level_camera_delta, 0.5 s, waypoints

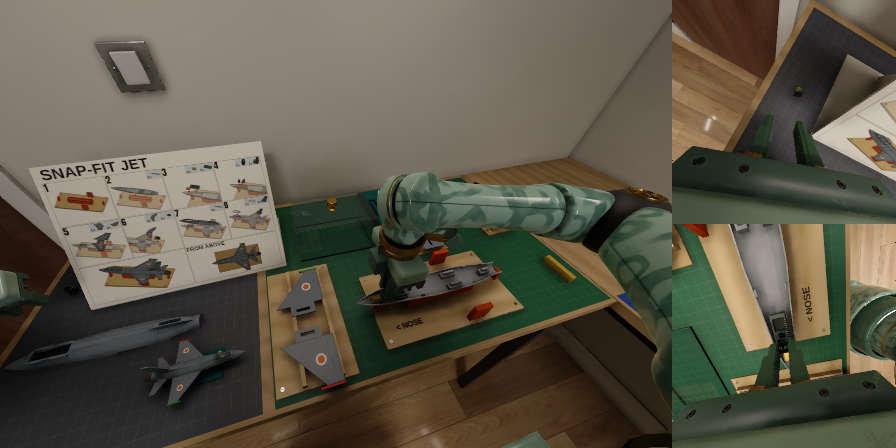R 101 406 254, 0 100 0, 27 0 -96, 13. L -583 416 222, -25 88 41, 85 -1 53, 29. Base. Camera 1288, 0 68 73, 100 0 0

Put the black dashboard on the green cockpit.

R501509501501501500497 L500500500 B500500500
